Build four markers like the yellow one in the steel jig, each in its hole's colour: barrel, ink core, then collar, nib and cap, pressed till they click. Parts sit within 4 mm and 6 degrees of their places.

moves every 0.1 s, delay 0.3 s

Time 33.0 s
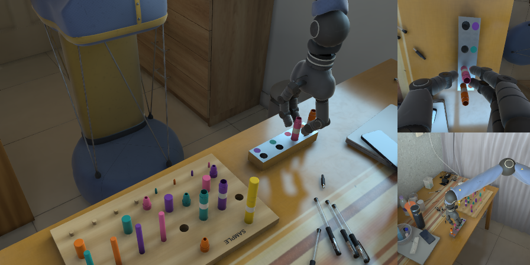C540 R565652442494600506443492582024t500476676i515523678m485522678e464534454

R498472500
R491469493
R482471483e489482497
R473478473
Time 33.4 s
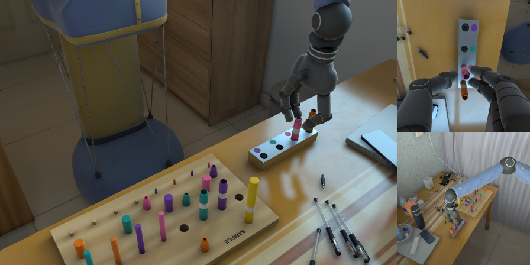C540 R565646442494600505443492582024t500476676i515523678m485523678e463532455

R466484466
R462490463
R461492462
R462494462499500500500
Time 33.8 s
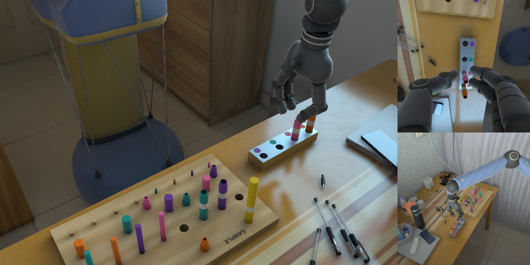C540 R556636433495600505443493582024t500476676i515523678m485523678e456523452

R462495463
R462496463e473497486
R462497462500500500500e473498487
R462498462e473500487
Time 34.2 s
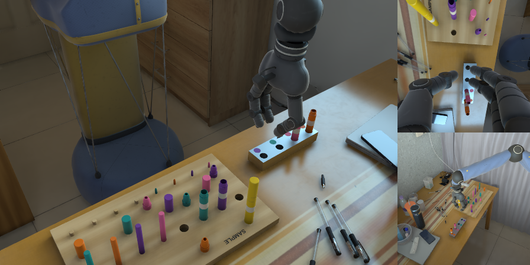C540 R540633416495600505443493582024t500476676i515523678m485523678e441520443

R461499462499500500500e474502487
R462501462e477503489
R463504464499500500500
R468508468
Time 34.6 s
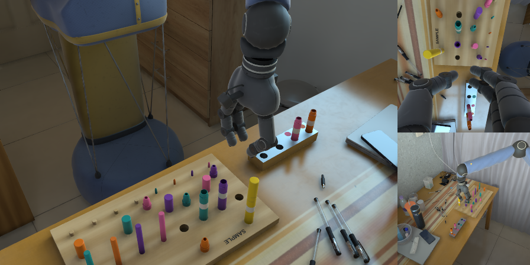C540 R523632399496600505443493582024t500476676i515523678m485523678e428518437

R473511473
R483514484
R491513492
R497509498
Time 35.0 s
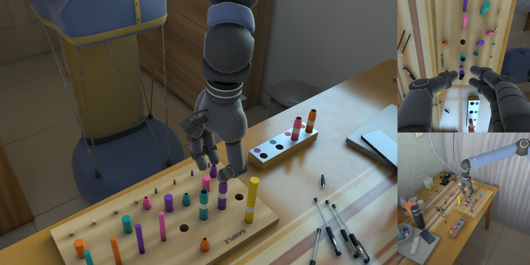C540 R508635384496600505443494582024t500476676i515523678m485523678e417519432

R500503501
R500501502
R500500502
R500500502
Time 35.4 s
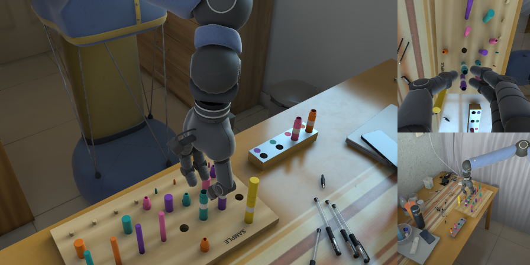C540 R505641380496600504443494582024t500476676i515523678m485523678e414522430

hold
hold
hold
hold
R500504501
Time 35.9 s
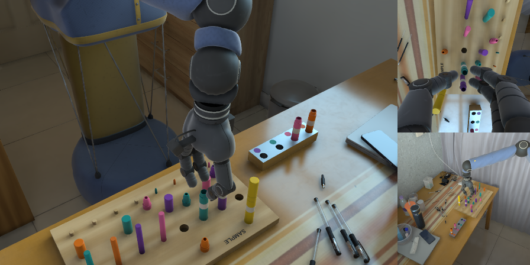C540 R504641380496600504443494582024t500476676i515523678m485523678e414523429

R500511502
R500516502
R501516501
R501513501
R500510502t500504500i500496500m500495500
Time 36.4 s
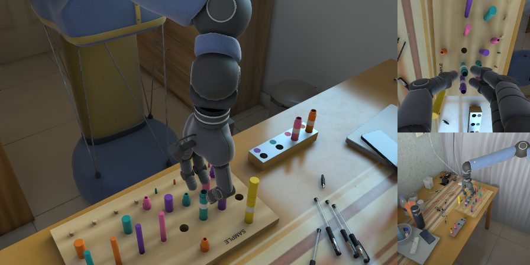C540 R504645380496600504443494582024t500476676i515523678m485523678e414524429

R500505502i500495500m500494500
R500502501t500504500i500495500m500494500
Rt500504500i500495500m500494500
Rt500504500i500495500m500495500
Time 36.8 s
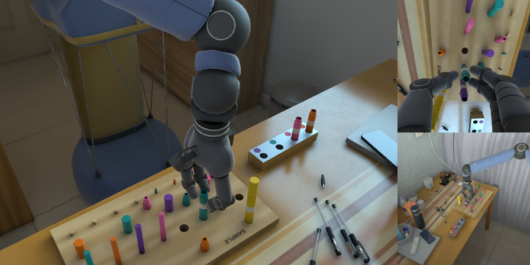C540 R505651380496600504443494582020t500478676i515521678m485520678e415528428

Rt500504501i500495500
Rt500504498i500496498m500496498
Rt500515493i500489495m500488494
R500495502t500522488i500483492m500482491
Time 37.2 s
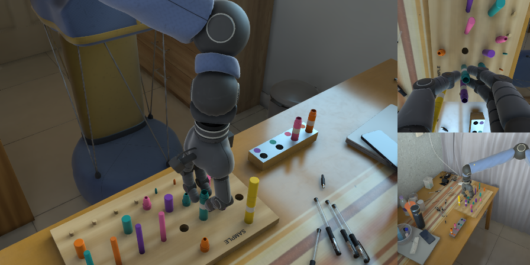C540 R505651380496600504443494582010t500483676i515515678m485514679e415529427

R500489502t500519490i500485493m500485493
R500477502t500521490i500483493m500483493
R501466502t500522488i500481491m500482492e502484507
R503456504500500499500t500524488i500480491m500481492e501478509
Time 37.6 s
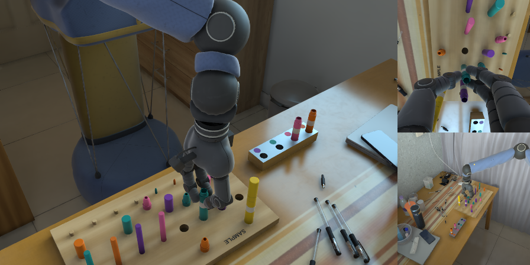C540 R505650380496600504443494582004t500486675i515514677m485511677e415529428

R506449508500500498500t500523488m500482492e500475510
R510451514500500498500
R515458520500500498500
R523473528500500497500
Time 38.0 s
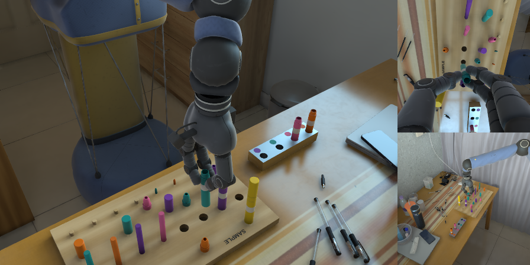C540 R505635381497600504443495582003t500486675i515513677m485511677e413521430

R529488535499500497500
R532501539499500497500t500522489i500481491m500483492
R533508541500500496500
R533512542500500495500e510511498
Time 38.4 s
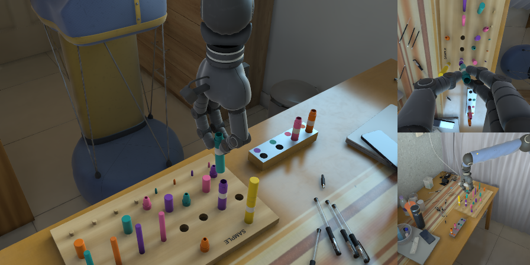C540 R513621390501600503443498582003t500486675i515513677m485511677e412511434

R533512542500500495500e512511499
R534513542500500496500e516513500
R534515542500500496500e518515500
R533516540500500496500e520515501
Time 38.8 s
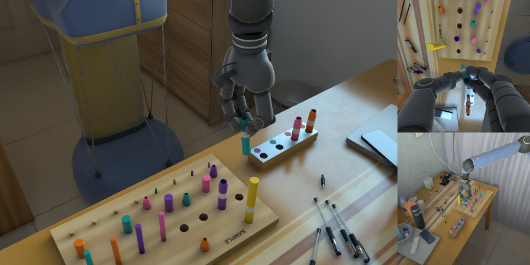C540 R528625408507600502443502582004t500486675i515513677m485511677e416513434

R530518538500500497500
R526520533500500497500
R521521528
R514520518
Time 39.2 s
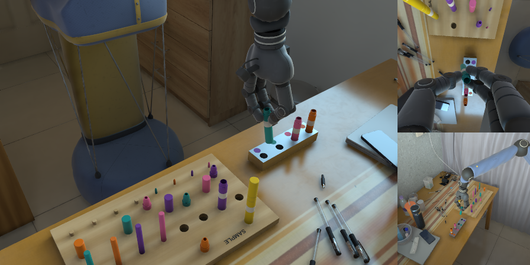C540 R542632425512599502443505582004t500486675i515513677m485511677e423518435

R507517509
R502511503
R500504502
R500500501
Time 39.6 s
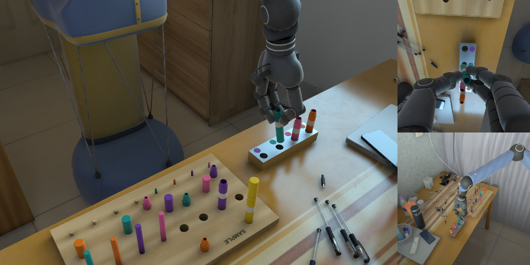C540 R550641434514599502443506582004t500486675i515513677m485511677e431524436

hold
hold
R500499501
hold
hold
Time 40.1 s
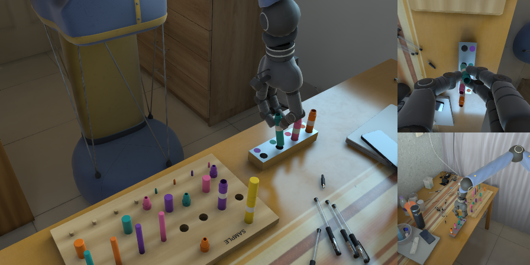C540 R550643435514599502443506582004t500486675i515513677m485511677e432526435

R500499501499500500500
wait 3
R501500501501500501500t500521489m500484493
R502502501503500502500
R502504501502499502500
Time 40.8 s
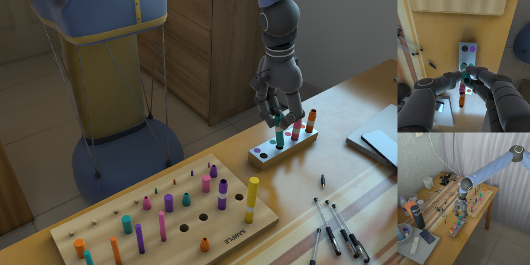C540 R550644435514599501443507582004t500486675i515513677m485511677e432526435

R501506501
R501504502500500503500
R500502502501501504500
R502500502500500501500
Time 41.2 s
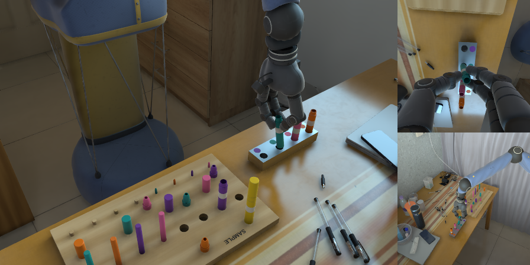C540 R551645434512599504442504582004t500486675i515513677m485511677e434528436

R501500501499500497500
R498502501499500495500
R498503501499500496500
R502504500500500503500
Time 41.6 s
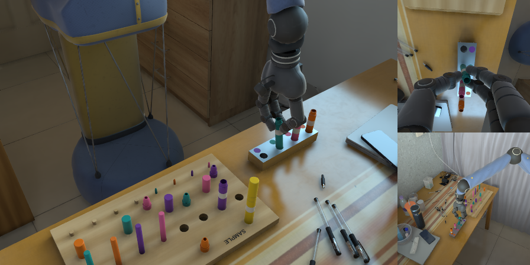C540 R551647434509599504443502582004t500486675i515513677m485511677e437528437

R508503500502500510500
R508501502501500509500
hold
hold
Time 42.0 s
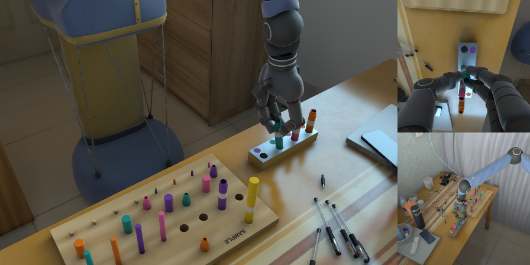C540 R551648434509599504442502582004t500486675i515513677m485511677e435530436

hold
R503502500501500505500
R507506500501500509500
R508507502500500508500
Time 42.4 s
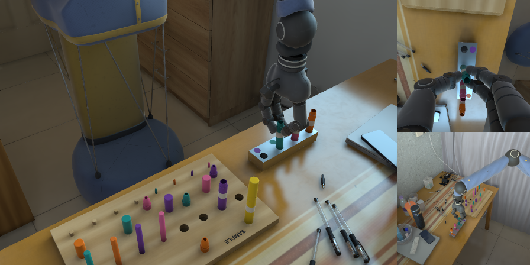C540 R552649434504600505443498582004t500486675i515513677m485511677e443530440

R503505501500500504500t500517492i500485493m500488494
R499503500t500506498i500495498m500496499
Rt500499500i500501500m500501500
Rt500498500i500502500m500502500
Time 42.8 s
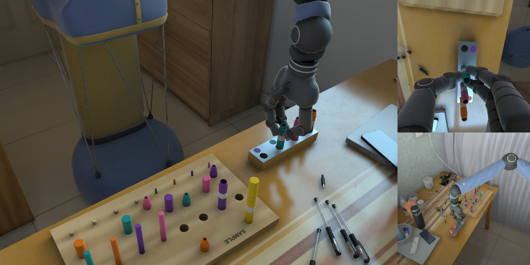C540 R554651434494600506443491582004t500486675i515513677m485511677e453531446

R501500502t500497500i500503500m500503500
R501500502500500501500t500497500i500504500m500504500
Rt500493500i500506500m500509500
Rt500495501m500508501
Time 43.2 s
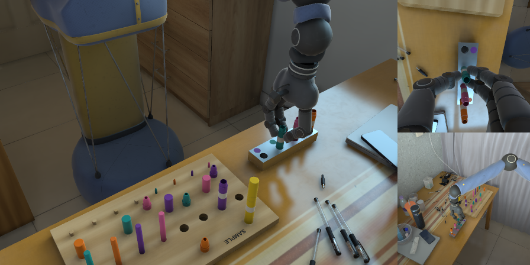C540 R554652434494600507443491582009t500483675i515516677m485513677e453532446

hold
Rt500499501i500501501
hold
R500497501t500499500
